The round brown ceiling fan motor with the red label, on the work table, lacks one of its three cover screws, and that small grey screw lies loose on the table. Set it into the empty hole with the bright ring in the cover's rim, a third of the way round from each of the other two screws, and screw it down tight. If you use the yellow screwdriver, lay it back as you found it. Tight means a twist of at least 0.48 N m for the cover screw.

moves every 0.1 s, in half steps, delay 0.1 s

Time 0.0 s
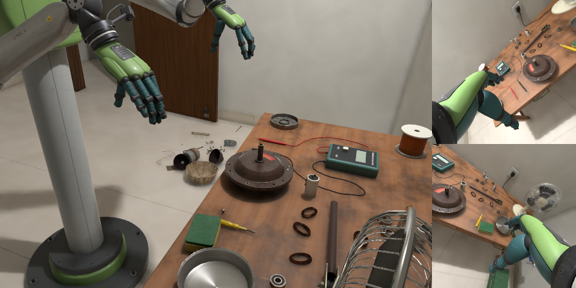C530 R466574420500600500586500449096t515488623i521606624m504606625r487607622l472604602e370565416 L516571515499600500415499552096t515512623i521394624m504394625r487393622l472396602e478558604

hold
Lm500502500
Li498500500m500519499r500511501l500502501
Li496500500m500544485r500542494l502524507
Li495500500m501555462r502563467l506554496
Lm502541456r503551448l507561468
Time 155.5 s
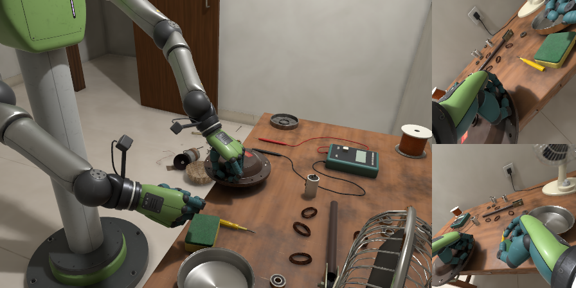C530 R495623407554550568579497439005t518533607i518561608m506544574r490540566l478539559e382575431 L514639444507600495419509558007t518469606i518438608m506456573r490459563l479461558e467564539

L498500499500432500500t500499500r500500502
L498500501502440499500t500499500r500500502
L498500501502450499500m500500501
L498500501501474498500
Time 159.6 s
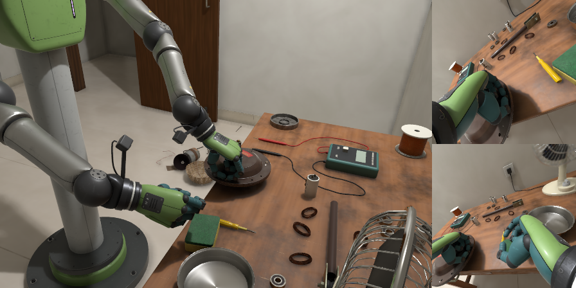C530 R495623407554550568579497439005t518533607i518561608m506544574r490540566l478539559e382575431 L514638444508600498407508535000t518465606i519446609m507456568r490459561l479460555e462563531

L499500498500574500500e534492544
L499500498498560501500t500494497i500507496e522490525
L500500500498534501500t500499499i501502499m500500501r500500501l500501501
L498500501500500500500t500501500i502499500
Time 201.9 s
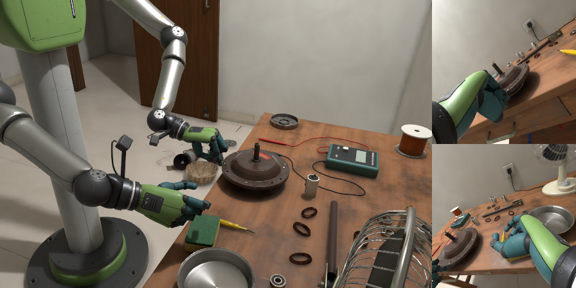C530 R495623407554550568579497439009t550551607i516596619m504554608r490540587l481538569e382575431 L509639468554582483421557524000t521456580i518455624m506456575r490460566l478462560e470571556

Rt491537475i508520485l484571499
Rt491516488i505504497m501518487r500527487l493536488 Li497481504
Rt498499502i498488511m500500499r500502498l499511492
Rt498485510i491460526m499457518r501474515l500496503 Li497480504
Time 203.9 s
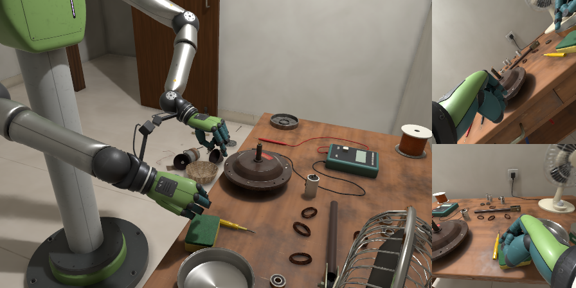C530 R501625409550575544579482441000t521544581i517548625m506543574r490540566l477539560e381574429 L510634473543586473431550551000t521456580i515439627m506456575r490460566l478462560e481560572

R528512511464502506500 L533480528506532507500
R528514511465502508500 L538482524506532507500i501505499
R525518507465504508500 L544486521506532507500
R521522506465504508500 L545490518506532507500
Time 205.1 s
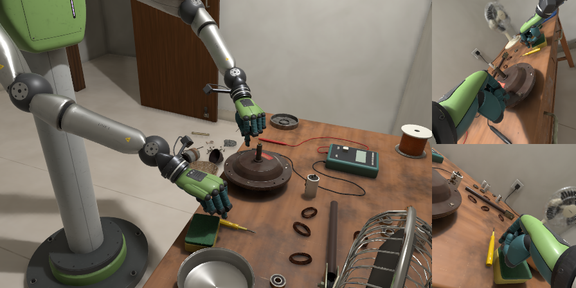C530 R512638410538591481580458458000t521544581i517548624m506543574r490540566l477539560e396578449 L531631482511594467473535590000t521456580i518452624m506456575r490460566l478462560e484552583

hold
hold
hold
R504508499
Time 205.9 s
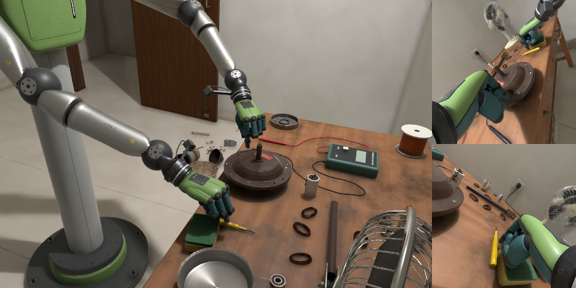C530 R513640410538591481580458458000t521544581i517548624m506543574r490540566l477539560e400576452 L531632482511594467473535590000t521456580i518452624m506456575r490460566l478462560e484553583

hold
hold
R500504500
R500506500
R500506500
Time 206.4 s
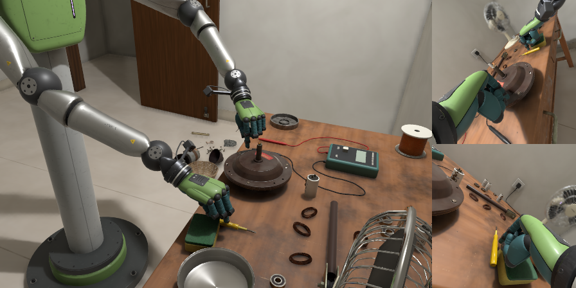C530 R513641410538591481580458458000t521544581i517548624m506543574r490540566l477539560e400576452 L531632482511594467473535590000t521456580i518452624m506456575r490460566l478462560e484553583

R500506500
R500506500
R500504500
R500504500
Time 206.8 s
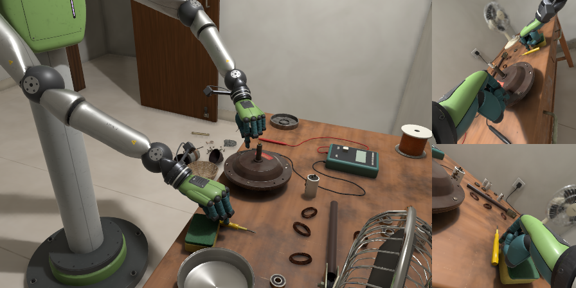C530 R513642410538591481580458458000t521544581i517548624m506543574r490540566l477539560e401575453 L531632482511594467473535590000t521456580i518452624m506456575r490460566l478462560e484553583

R500506500
R500500500
hold
hold
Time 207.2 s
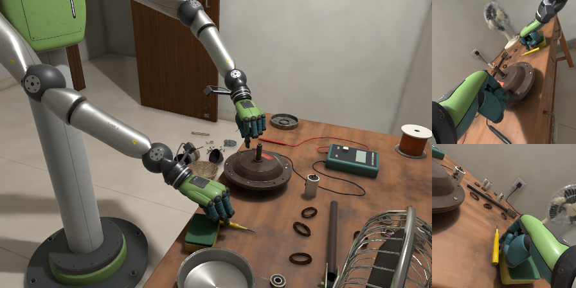C530 R513642410538591481580458458000t521544581i517548625m506543574r490540566l477539560e402574453 L531632482511594467473535590000t521456580i518452624m506456575r490460566l478462560e484553583

hold
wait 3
R500502500
R501504502
R504504505
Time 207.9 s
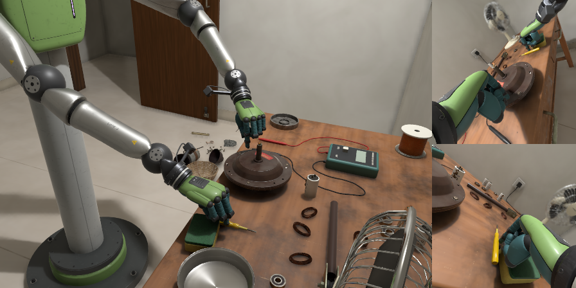C530 R513643410538591481580458458000t521544581i517548625m506543574r490540566l477539560e402574453 L531632482511594467473535590000t521456580i518452624m506456575r490460566l478462560e484553583

R505504511
R505502517
R505502517
R505502517
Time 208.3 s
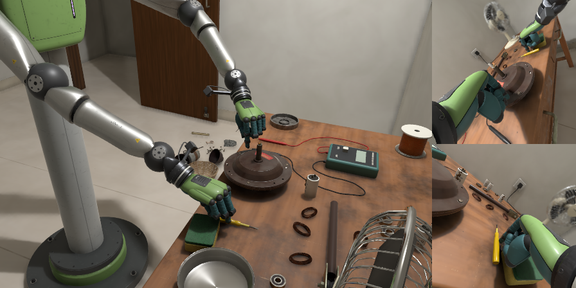C530 R514643413538591481580458458000t521544581i517548625m506543574r490540566l477539560e404574456 L531632482511594467473535590000t521456580i518452624m506456575r490460566l478462560e484553583

R507502517
R503502512
hold
hold
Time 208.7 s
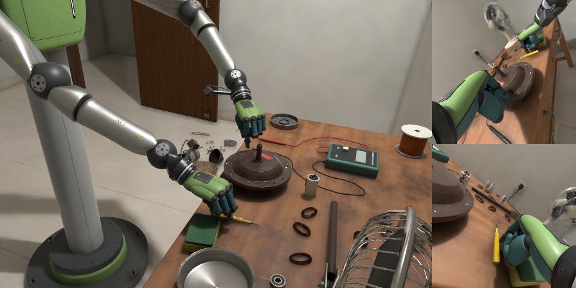C530 R515643415538591481580458458000t521544581i517548625m506543574r490540566l477539560e404574457 L531632482511594467473535590000t521456580i518452624m506456575r490460566l478462560e484553583

hold
R501490496
R499482498
R494484508
R488492516e465528487
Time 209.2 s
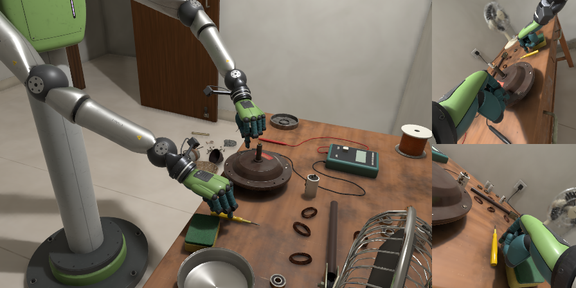C530 R515641415538591481580458458000t521544581i517548625m506543574r490540566l477539560e402576456 L531632482511594467473535590000t521456580i518452624m506456575r490460566l478462560e484553583

R491496513
hold
hold
hold
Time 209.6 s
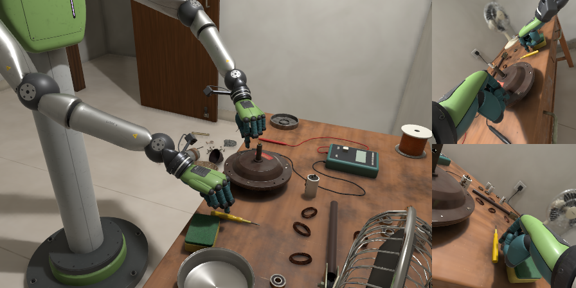C530 R514640417537591481580458458000t521544581i517548625m506543574r490540566l477539560e397580454 L531632482511594467473535590000t521456580i518452624m506456575r490460566l478462560e484553583

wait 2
R502500499
R502502499
R504504499
R504506501
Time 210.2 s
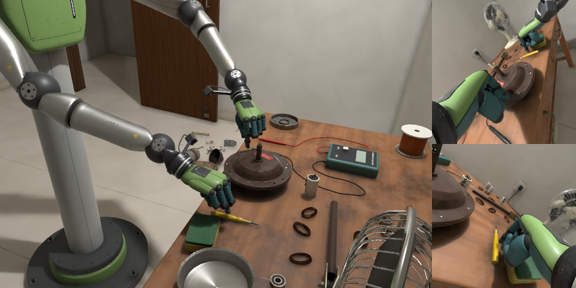C530 R514640417538591481580458458000t521544581i517548625m506543574r490540566l477539560e398579455 L531632482511594467473535590000t521456580i518452624m506456575r490460566l478462560e484553583

R504504501
R502504501e507492494
R500504500
R499506498
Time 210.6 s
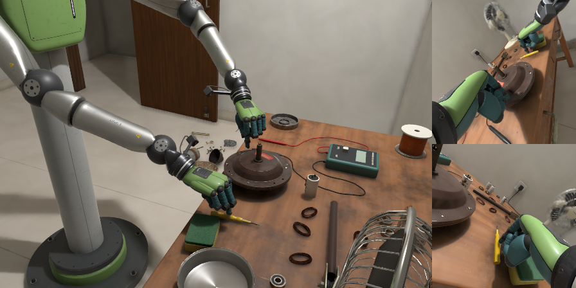C530 R515641417538591480580458458000t521544581i517548625m506543574r490540566l477539560e400578455 L531632482511594467473535590000t521456580i518452624m506456575r490460566l478462560e484553583

R500506500
R500506500
R500506500e505492494
R500500500e499500498
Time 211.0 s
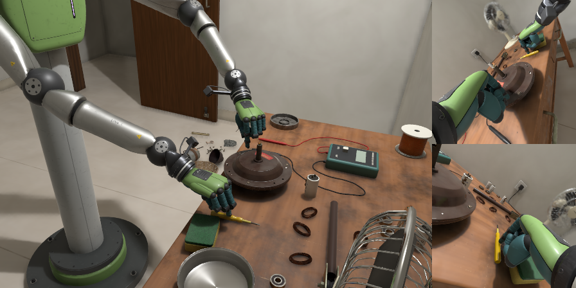C530 R515642417538591481580458458000t521544581i517548625m506543574r490540566l477539560e400577455 L531632482511594467473535590000t521456580i518452624m506456575r490460566l478462560e484553583

Re497504503
hold
hold
hold
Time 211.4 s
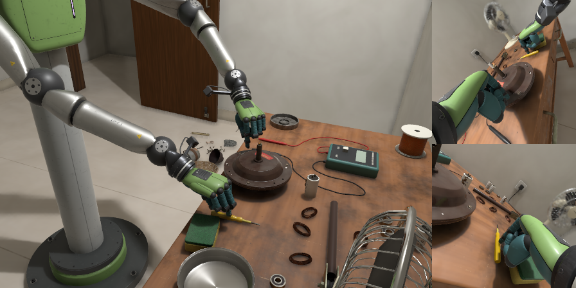C530 R515642417538591481580458458000t521544581i517548625m506543574r490540566l477539560e400577455 L531632482511594467473535590000t521456580i518452624m506456575r490460566l478462560e484553583

hold
hold
R500502500
R500504500
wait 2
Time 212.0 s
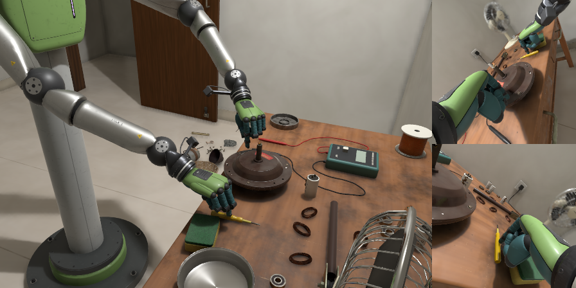C530 R515642417538591481580458458000t521544581i517548625m506543574r490540566l477539560e401577455 L531632482511594467473535590000t521456580i518452624m506456575r490460566l478462560e484553583

R494502500
R488502503
R481502506
R475502507
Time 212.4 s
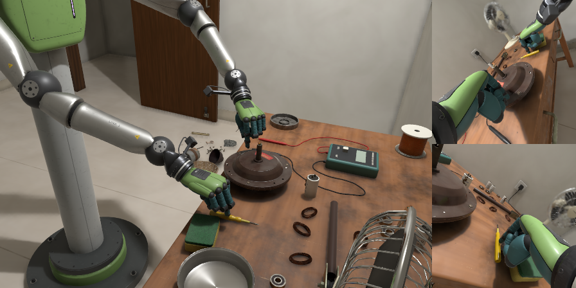C530 R513642418538591481580458458000t521544581i517549625m506543574r490540566l477539560e398578454 L531632482511594467473535590000t521456580i518452624m506456575r490460566l478462560e484553583

R473504508
R474504510
R472502510
R471504508
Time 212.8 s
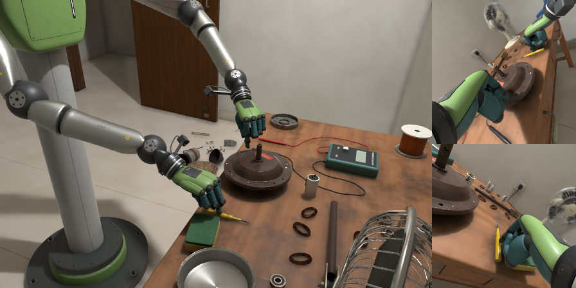C530 R508642420538591481580458458000t521544581i517549625m506543574r490540566l477539560e390584452 L531632482511594467473535590000t521456580i518452624m506456575r490460566l478462560e484553583

R473504508
R477504507i500498499
R485504504
Ri501497499
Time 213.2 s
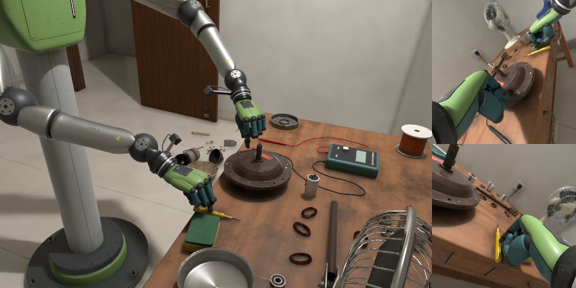C530 R503642422538591481580457458000t521544581i517550625m506543574r490540566l477539560e383588451 L531632482511594467473535590000t521456580i518452624m506456575r490460566l478462560e484553583

hold
Ri501496499
R500500500i500497499
R500494500i500496499
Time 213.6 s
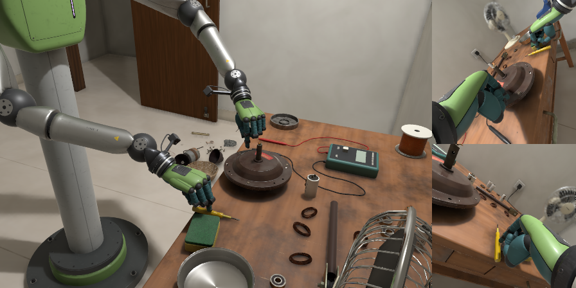C530 R502642422538591481580458458000t521544581i517549625m506543574r490540566l477539560e382589451 L531632482511594467473535590000t521456580i518452624m506456575r490460566l478462560e484553583

R500488500i500497499
Ri500499500
R502496499i500502501
hold
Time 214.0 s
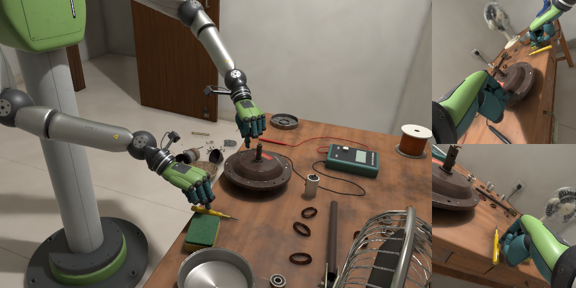C530 R502641422537591481580458458000t521544581i518546624m506543574r490540566l477539560e381589450 L531632482511594467473535590000t521456580i518452624m506456575r490460566l478462560e484553583

hold
hold
R498500501
R496500499
R496500499499500502500
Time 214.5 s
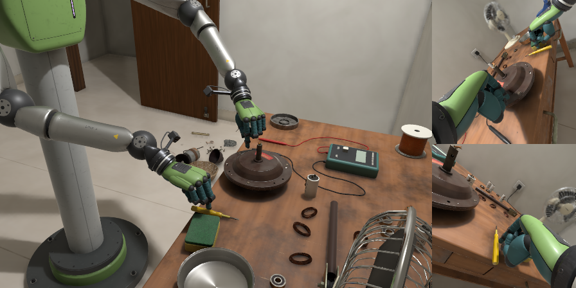C530 R502641422538591481580458458000t521544581i518548625m506543574r490540566l477539560e381589450 L531632482511594467473535590000t521456580i518452624m506456575r490460566l478462560e484553583

hold
R500500500500500500500
hold
hold
R500502500
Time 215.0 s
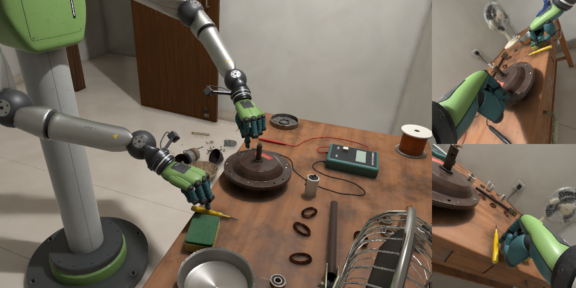C530 R501641421537591480581458458000t521544581i518548625m506543574r490540566l477539560e381589450 L531632482511594467473535590000t521456580i518452624m506456575r490460566l478462560e484553583

R500506500
R500508500
R500506500
R500504500
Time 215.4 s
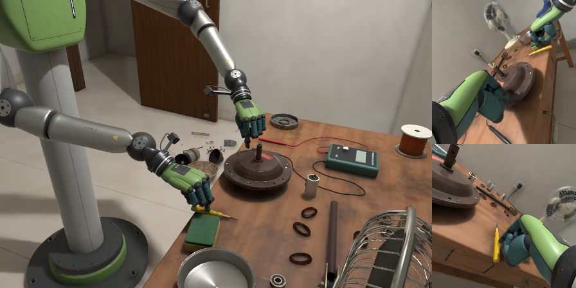C530 R501642421537591480581458458000t521544581i518548625m506543574r490540566l477539560e381589450 L531632482511594467473535590000t521456580i518452624m506456575r490460566l478462560e484553583

R500506500
R500500500
hold
Ri499500500
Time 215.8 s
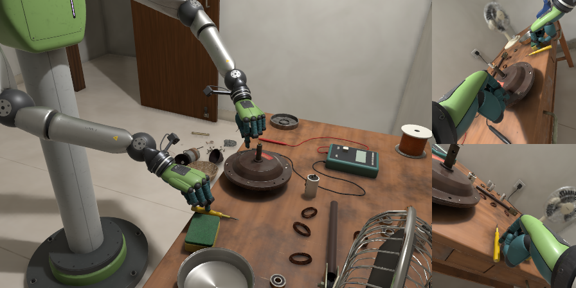C530 R501642421537591480581458458000t521544581i518548625m506543574r490540566l477539560e381589450 L531632482511594467473535590000t521456580i518452624m506456575r490460566l478462560e484553583

hold
hold
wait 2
R500502500
R500504500
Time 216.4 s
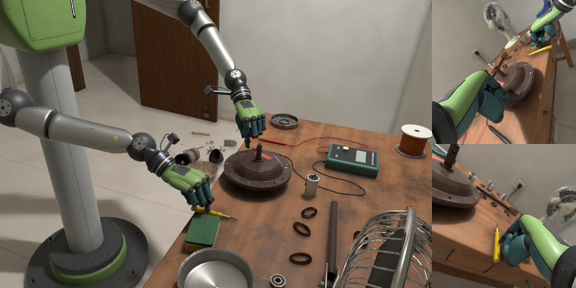C530 R501642421537591480581458458000t521544581i517548625m506543574r490540566l477539560e381589450 L531632482511594467473535590000t521456580i518452624m506456575r490460566l478462560e484553583

hold
hold
R501504504
R503504512
R504504515
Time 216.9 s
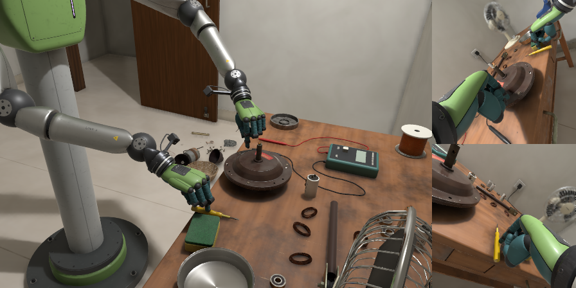C530 R502642422537591480581458458000t521544581i517548625m506543574r490540566l477539560e381589451 L531632482511594467473535590000t521456580i518452624m506456575r490460566l478462560e484553583

R504504515
R503504512
R502504506i500498499
R501504502502500499500
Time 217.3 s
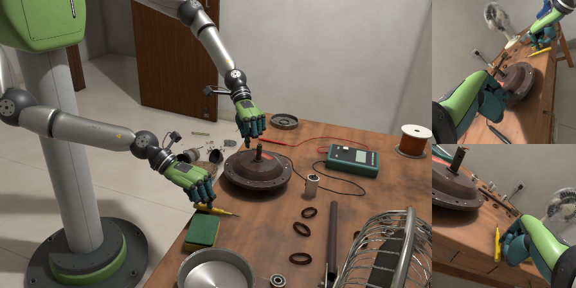C530 R503642425537591480581458458000t521544581i517549625m506543574r490540566l477539560e382590452 L531632482511594467473535590000t521456580i518452624m506456575r490460566l478462560e484553583

hold
Ri499500500
R500498500
R498492501
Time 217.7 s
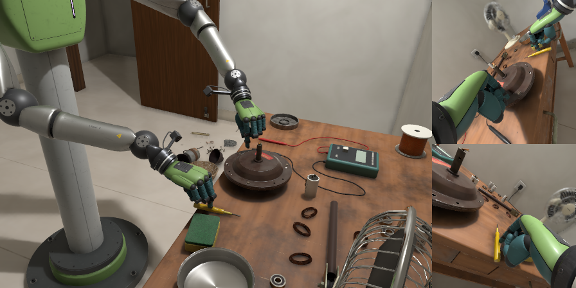C530 R503642425538591481580458458000t521544581i517549625m506543574r490540566l477539560e382590453 L531632482511594467473535590000t521456580i518452624m506456575r490460566l478462560e484553583

R498488499i500498499
R491488492
R488490489i500499500
R493494492i500499500
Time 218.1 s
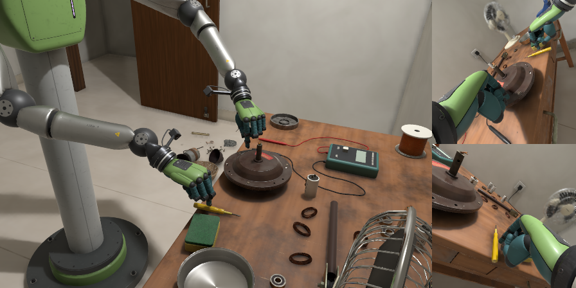C530 R502640424537591481581458458000t521544581i517547624m506543574r490540566l477539560e381590451 L531632482511594467473535590000t521456580i518452624m506456575r490460566l478462560e484553583

Ri500499500
R500500500i500501500
Ri500501500
hold
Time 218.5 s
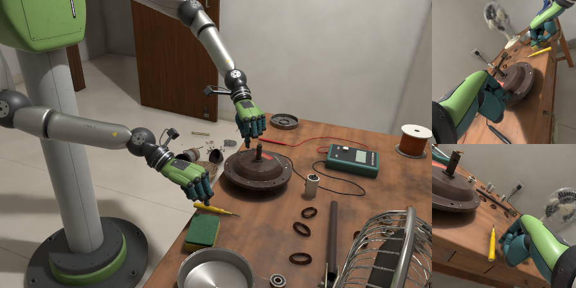C530 R501639423537591481581458458000t521544581i517547624m506543574r490540566l477539560e380590450 L531632482511594467473535590000t521456580i518452624m506456575r490460566l478462560e484553583

hold
Ri500502501
hold
hold
R512506505
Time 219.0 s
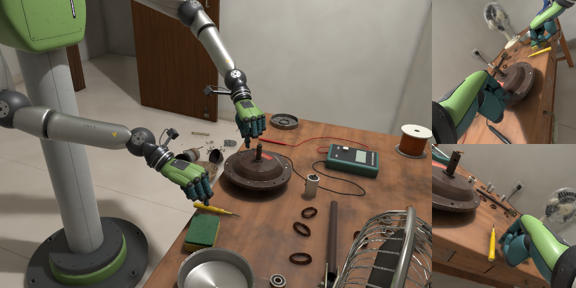C530 R501639423537591481581458458000t521544581i518547624m506543574r490540566l477539560e379590450 L531632482511594467473535590000t521456580i518452624m506456575r490460566l478462560e484553583

R522512510
R515510510
R505502503
R500500500
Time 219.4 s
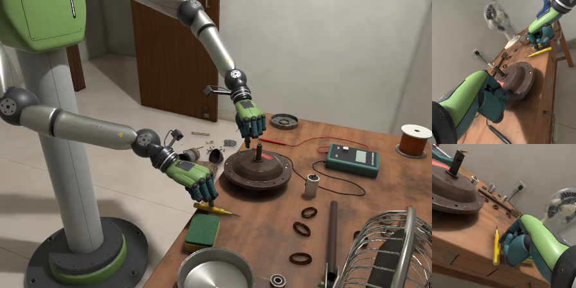C530 R504641425537591481581458458000t521544581i518547624m506543574r490540566l477539560e383589452 L531632482511594467473535590000t521456580i518452624m506456575r490460566l478462560e484553583

hold
hold
R500502500
R500504500
R500506500
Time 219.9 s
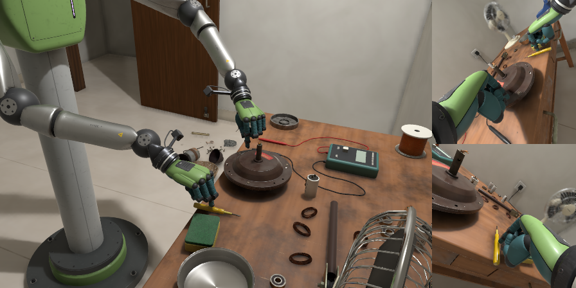C530 R504641425537591481580458458000t521544581i518547624m506543574r490540566l477539560e383589453 L531632482511594467473535590000t521456580i518452624m506456575r490460566l478462560e484553583

R500506500
R500506500
R500500500i499501500
hold
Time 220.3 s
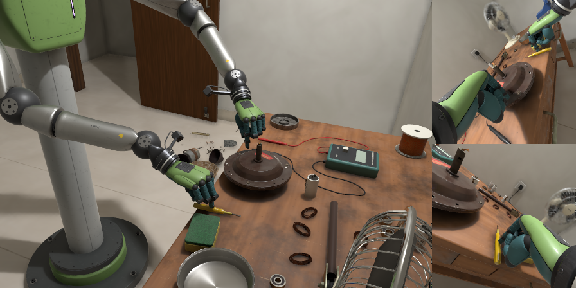C530 R504642425537591481580458458000t521544581i518547624m506543574r490540566l477539560e384589453 L531632482511594467473535590000t521456580i518452624m506456575r490460566l478462560e484553583

hold
hold
hold
Ri499503501
hold
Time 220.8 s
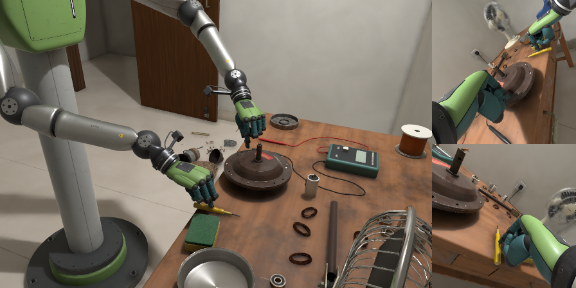C530 R504642425537591481580458458000t521544581i517546624m506543574r490540566l477539560e383589453 L531632482511594467473535590000t521456580i518452624m506456575r490460566l478462560e484553583

Ri499503501
R500502500
R501504502
R502504506
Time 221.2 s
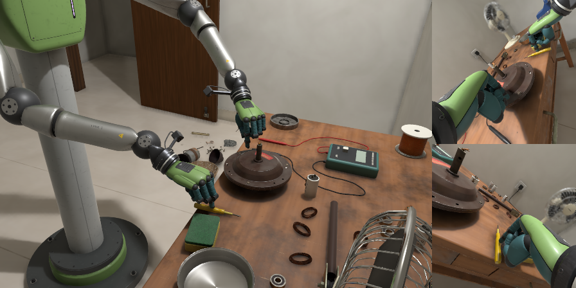C530 R504642425537591481580458458000t521544581i517549625m506543574r490540566l477539560e384589453 L531632482511594467473535590000t521456580i518452624m506456575r490460566l478462560e484553583

R502502508
R503502510
R503502510i500499500
R503502510
